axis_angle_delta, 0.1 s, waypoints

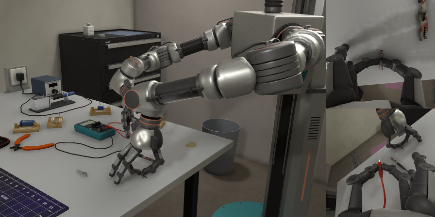R 531 153 859, -31 88 -35, 93 19 -32, 3, tips 0 -13 144, 23 78 145, 0 8 145, -23 78 145. L 572 340 763, 16 5 -99, -95 -26 -17, 3, tips 0 12 129, 23 -78 145, 0 -9 131, -23 -78 145. Base. Camera 663 1194 1249, -17 -93 -31, -99 17 2

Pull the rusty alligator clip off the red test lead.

right position: 0.0 0.0 0.1; rotation: 0.10 -0.03 0.99 0.4; gripper: 0.0; thumb: 0.0 1.2 -0.6; index: 0.0 0.0 0.0; middle: 0.0 -1.8 -1.0; ring: 0.0 0.1 0.0
left position: 0.0 -0.1 0.0; rotation: 0.15 -0.99 0.04 0.2; gripper: 0.6; thumb: 0.0 0.1 0.0; index: 0.0 0.0 0.0; middle: 0.0 -0.2 0.0; ring: 0.0 0.0 0.0
base: 0.0 0.0 0.0
